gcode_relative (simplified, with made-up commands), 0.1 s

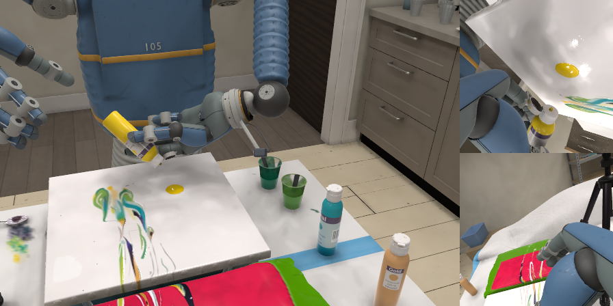R 768 -297 1128, 20 74 -64, 96 -29 -4, 154, tips 26 -17 196, 37 167 199, 7 168 200, -22 168 194. L 688 -141 971, 6 -99 9, 74 11 67, 35, tips 27 -43 198, 42 -103 200, 11 -105 200, -19 -68 91. Camera 1578 -224 1428, -83 28 -49, 32 95 0

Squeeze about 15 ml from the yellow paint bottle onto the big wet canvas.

T2 G91 G1 X3.1 Y0.0 Z0.0 A0.0 B0.0 C0.0 S19.9
T2 M100 (thumb) 0.1 -7.0 -2.0
T2 M100 (index) -1.1 3.0 -0.9
T2 M100 (middle) 0.0 4.0 -2.0
